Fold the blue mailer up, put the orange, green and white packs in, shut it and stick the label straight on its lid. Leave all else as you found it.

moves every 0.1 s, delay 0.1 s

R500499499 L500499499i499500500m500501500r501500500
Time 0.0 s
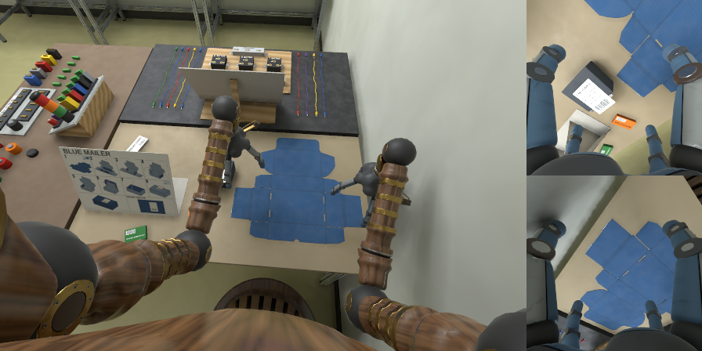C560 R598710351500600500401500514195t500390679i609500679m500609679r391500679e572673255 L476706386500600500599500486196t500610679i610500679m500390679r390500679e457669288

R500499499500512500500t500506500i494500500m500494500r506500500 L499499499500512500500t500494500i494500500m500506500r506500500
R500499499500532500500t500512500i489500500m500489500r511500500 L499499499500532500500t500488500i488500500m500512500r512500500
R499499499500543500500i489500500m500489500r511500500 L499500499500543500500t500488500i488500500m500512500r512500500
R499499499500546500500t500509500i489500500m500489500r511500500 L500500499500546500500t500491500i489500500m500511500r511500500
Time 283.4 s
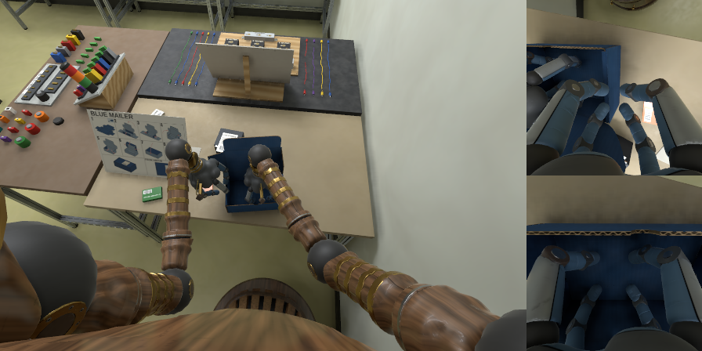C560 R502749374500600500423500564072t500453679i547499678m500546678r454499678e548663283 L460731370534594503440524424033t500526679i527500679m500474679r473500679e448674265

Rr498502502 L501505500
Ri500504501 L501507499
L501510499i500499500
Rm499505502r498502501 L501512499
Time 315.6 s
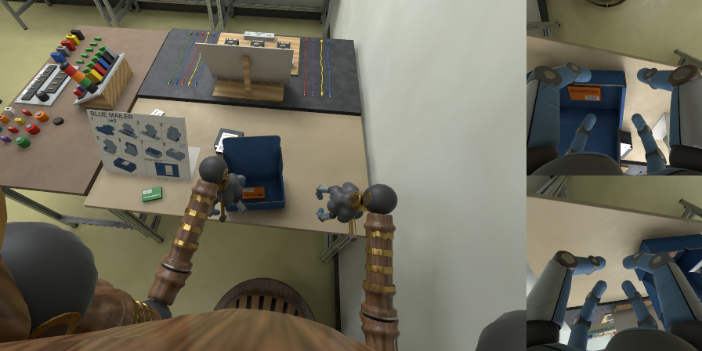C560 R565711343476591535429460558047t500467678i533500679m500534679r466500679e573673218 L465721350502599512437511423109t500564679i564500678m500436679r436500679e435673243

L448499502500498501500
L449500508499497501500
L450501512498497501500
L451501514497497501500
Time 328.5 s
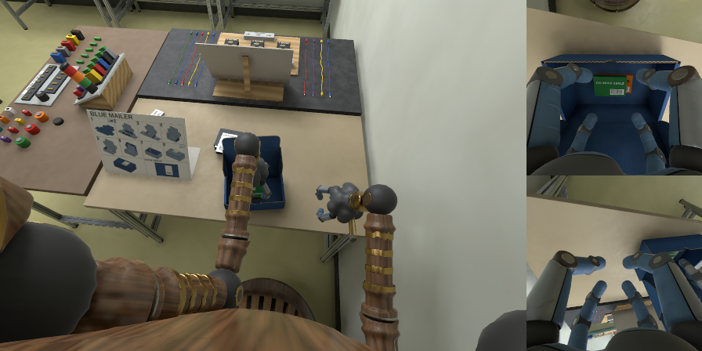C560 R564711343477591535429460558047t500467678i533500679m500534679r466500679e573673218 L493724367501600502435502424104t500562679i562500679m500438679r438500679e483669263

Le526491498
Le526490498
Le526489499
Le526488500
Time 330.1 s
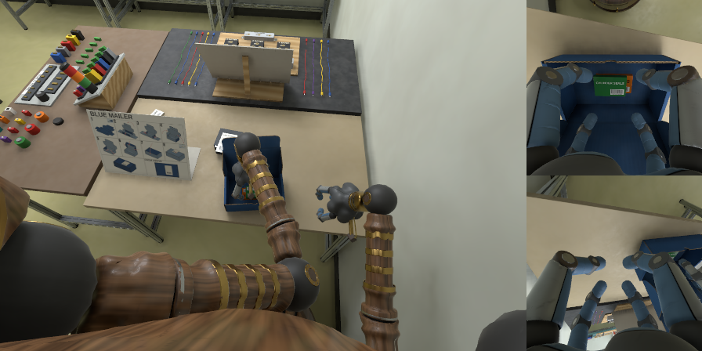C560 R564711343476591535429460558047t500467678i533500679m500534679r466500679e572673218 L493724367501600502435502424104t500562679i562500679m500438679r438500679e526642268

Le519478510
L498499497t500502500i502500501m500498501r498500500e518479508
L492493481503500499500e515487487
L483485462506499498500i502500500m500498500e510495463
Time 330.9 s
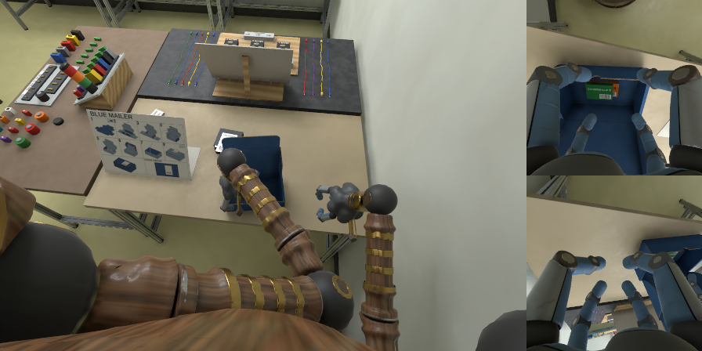C560 R564711343476591535429459558047t500467678i533500679m500534679r466500679e572673219 L480714352503599513439512421108t500564679i564500679m500436679r436500679e535634258

L452475496503490500500
L452475498503489500500e499498529
L452475501502488499500e499496540
L452476506502487499500e492500544
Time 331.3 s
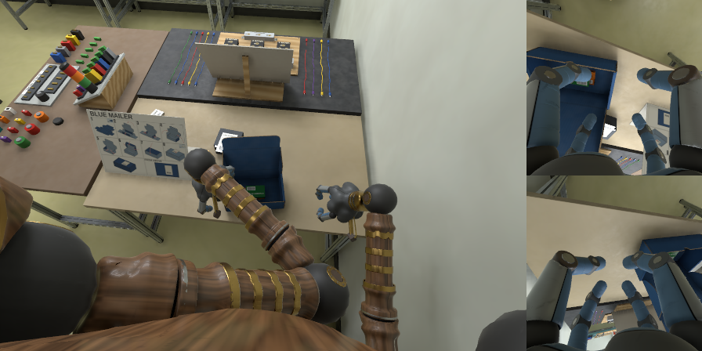C560 R564711343476591535429460558047t500467678i533500679m500534679r466500679e573673218 L459703350501598518453517413108t500564679i564500679m500436679r436500679e534633269

L452479513502485499500e486504547
L453481519502484499500e482504551
L454483524501483499500e479501554
L456484528501482498500e477497555
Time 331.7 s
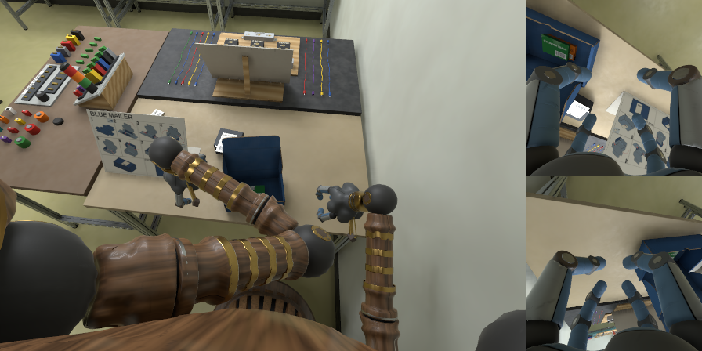C560 R564711343476591535429459558047t500467678i533500679m500534679r466500679e573673218 L439694356499598520474519405108t500564679i564500679m500436679r436500679e526635291

L457485529501482498500e476493554
L458486529501482498500e475490552
L458486529501482499500e474487550
L458485530502482499500e473485548
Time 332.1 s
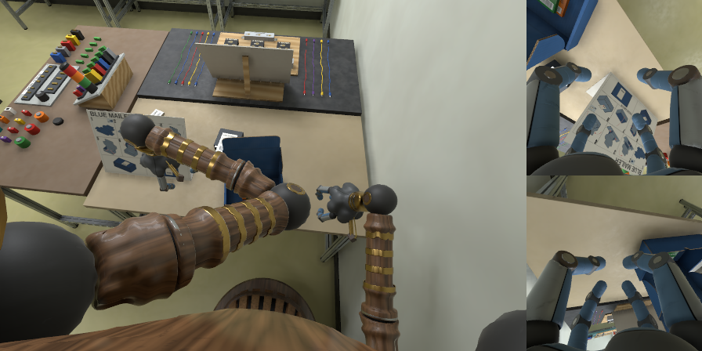C560 R564711343476591535429460558047t500467678i533500679m500534679r466500679e573673217 L420688369497598520502520402108t500564679i564500679m500436679r436500679e514631315

L459485530502482498500e472482546
L459485530501482498500e470480543
L459485530501482499500e469479540
L459485530502482499500e468478537
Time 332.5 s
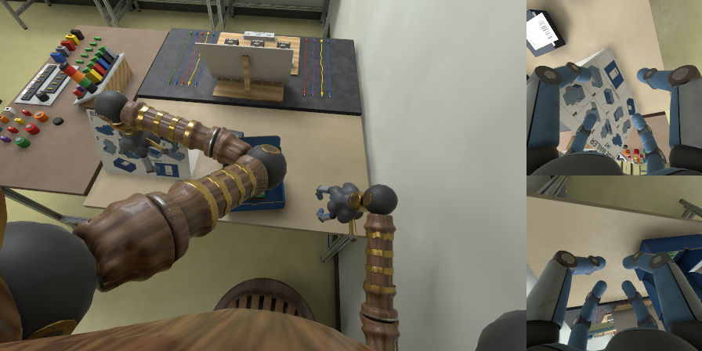C560 R564711343476591535429460558047t500467678i533500679m500534679r466500679e573673217 L401681382495598519530520407108t500564679i564500679m500436679r436500679e500622335

L459485530502482499500e467478534
L459484531501482499500e465479531
L460484531501482499500e462484526
L462485529502483499500
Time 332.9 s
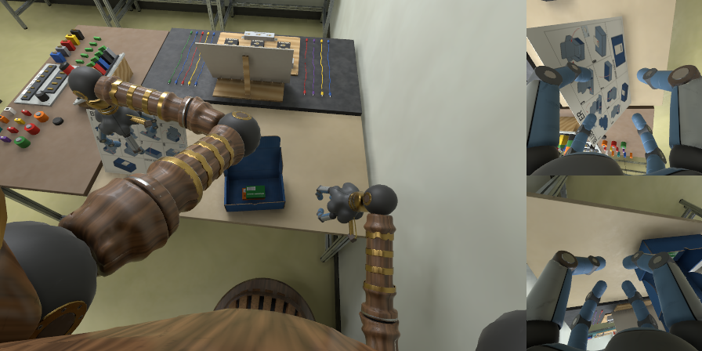C560 R565711343477591535429460558047t500467678i533500679m500534679r466500679e573673217 L380674397492598517558519421108t500564679i564500679m500436679r436500679e483612348

L476491518502489499500
L493496506
hold
hold
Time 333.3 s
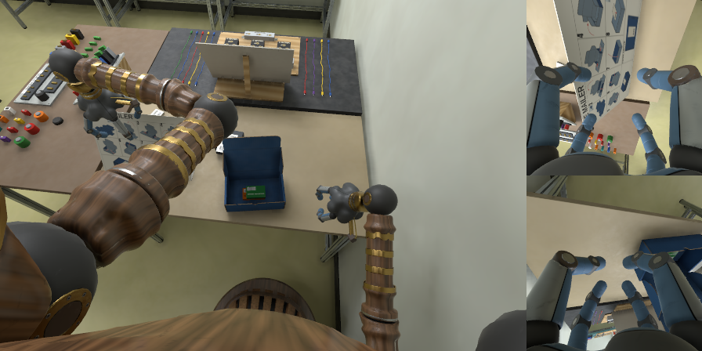C560 R565711342477591535429460558047t500467678i533500679m500534679r466500679e574673217 L374672402492598517566519427108t500564679i564500679m500436679r436500679e477609352

hold
hold
L501500500
L501500500
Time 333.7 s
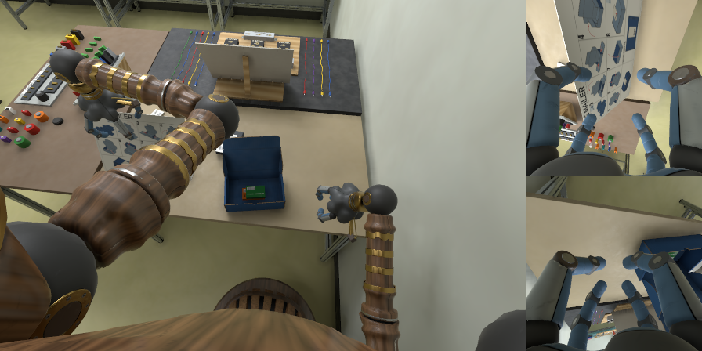C560 R564711343477591535429460558047t500467678i533500679m500534679r466500679e573673217 L374672402491598518565519427108t500564679i564500679m500436679r436500679e477610352

L502500499
hold
hold
hold
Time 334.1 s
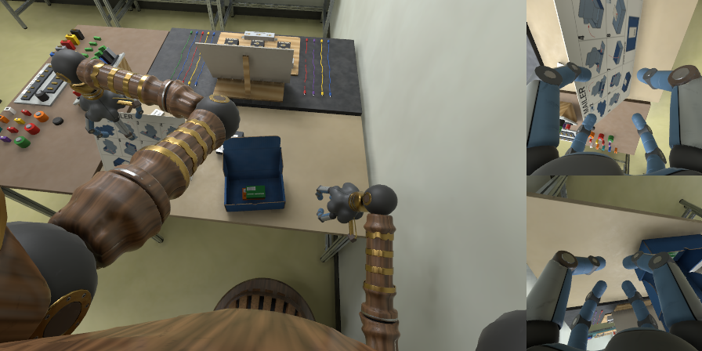C560 R565711343477591535429460558047t500467678i533500679m500534679r466500679e573673217 L374672402491598518565519427108t500564679i564500679m500436679r436500679e477610352

B500502499
L500499499 B500507496
B501515492
B502523487
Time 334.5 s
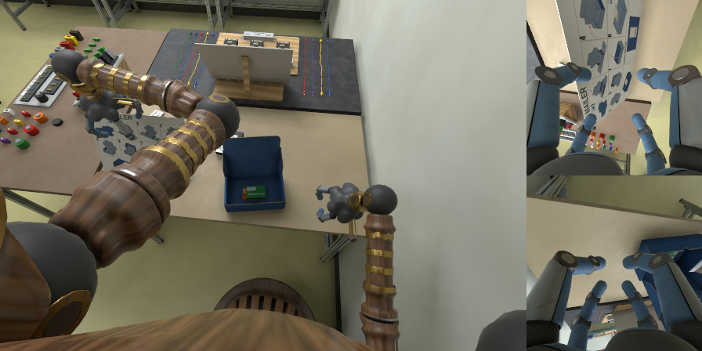C560 R564711343476591535429459558047t500467678i533500679m500534679r466500679e572673217 L374672402491598518565520427108t500564679i564500679m500436679r436500679e476610352

B503531483
B503539480
B504546476
B504551472
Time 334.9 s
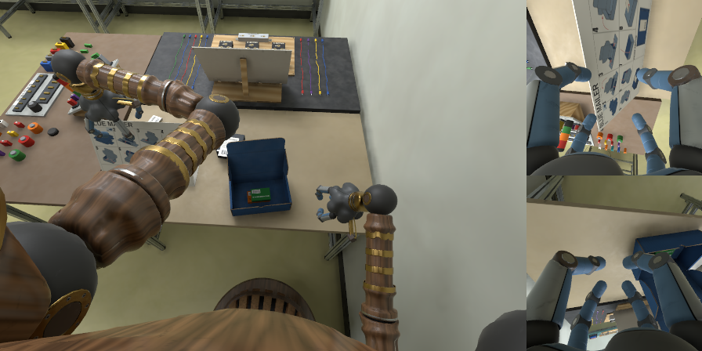C560 R564711343476591535429459558047t500467678i533500679m500534679r466500679e572673217 L374672402491598518565520427108t500564679i564500679m500436679r436500679e477610352

B505555470
B505558469
B506560467
B506562466
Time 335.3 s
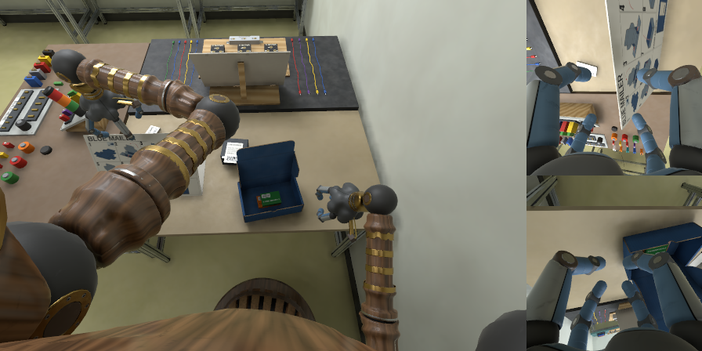C560 R565711343477591535429460558047t500467678i533500679m500534679r466500679e577673218 L374672402491598518565520427108t500564679i564500679m500436679r436500679e479610351

B506563466
B505561467
B505559468
B505556469
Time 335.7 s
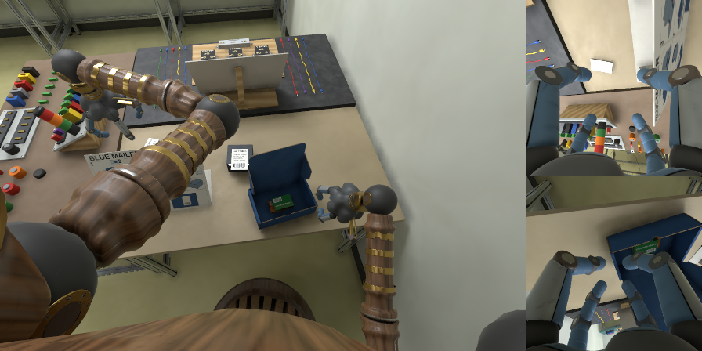C560 R565711343477591535429460558047t500467678i533500679m500534679r466500679e574673217 L374672402491598518565519427108t500564679i564500679m500436679r436500679e478610352

B505551472
B504546475
B503540478
B502533482
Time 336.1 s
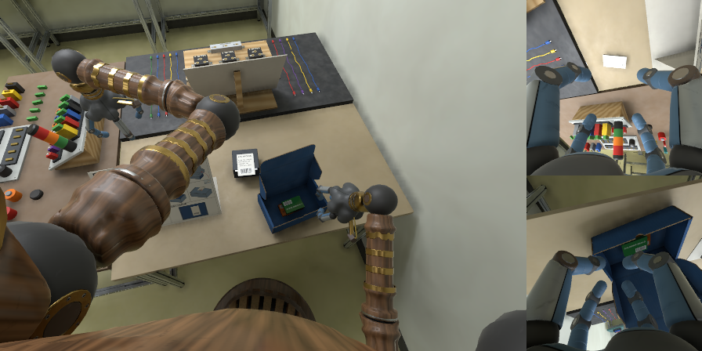C560 R565711342477591535429460558047t500467678i533500679m500534679r466500679e574673217 L375672402491598518565519427108t500564679i564500679m500436679r436500679e478610351

B502525487
B501517491
B501508495
hold
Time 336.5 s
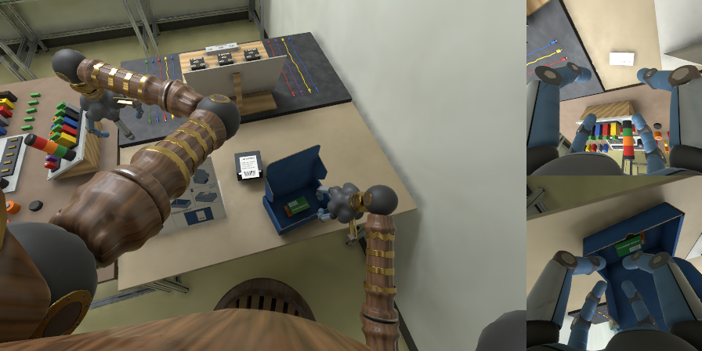C560 R565711342477591535429460558047t500467678i533500679m500534679r466500679e574673217 L375672402491598518565519427108t500564679i564500679m500436679r436500679e479610351

hold
hold
hold
hold
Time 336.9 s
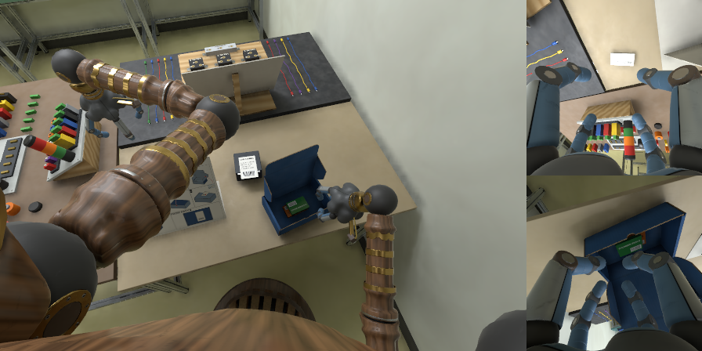C560 R564711343477591535429460558047t500467678i533500679m500534679r466500679e573673217 L374672402491598518565520427108t500564679i564500679m500436679r436500679e477610352

hold
hold
hold
L500502499
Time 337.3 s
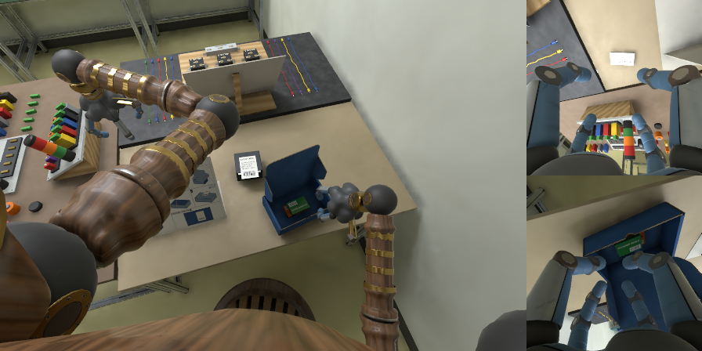C560 R565711343477591535429460558047t500467678i533500679m500534679r466500679e573673217 L374672402491598518565519427108t500564679i564500679m500436679r436500679e478610352

L497521503499500500500
L493542506498500499500
L491552508497499498500e479516497
L491553508497499499500e478514498
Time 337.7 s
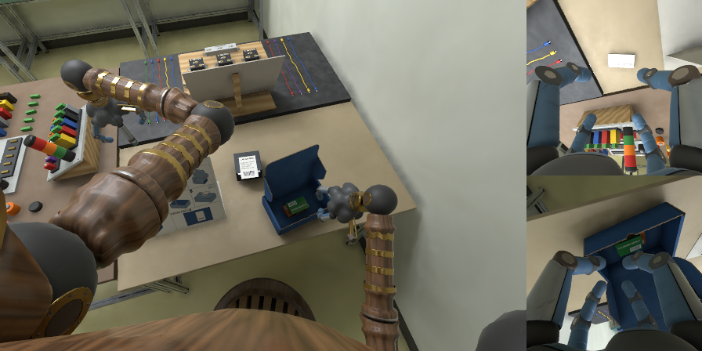C560 R564711343477591535429460558047t500467678i533500679m500534679r466500679e573673217 L372688405493599514566516426108t500564679i564500679m500436679r436500679e471615351

L492552507497500498500e476514497
L495553504496500498500e471514498
L497552503494500497500
L499552502493500496500
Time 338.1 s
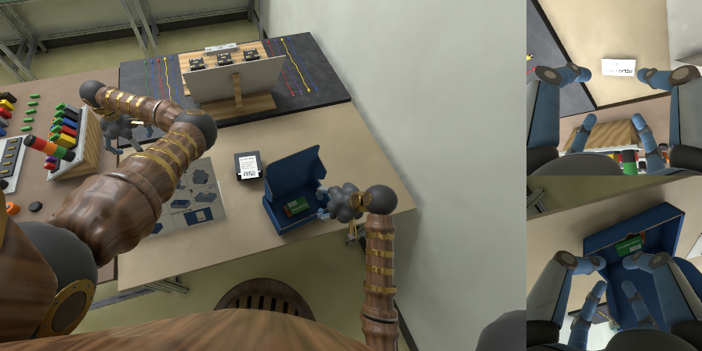C560 R565711342477591535429460558047t500467678i533500679m500534679r466500679e573673217 L369712407497600506567507426108t500564679i564500679m500436679r436500679e459621349

L499553500495500497500
L500550499497500499500
L501530499e482506497
L501508499501500500500e494500500
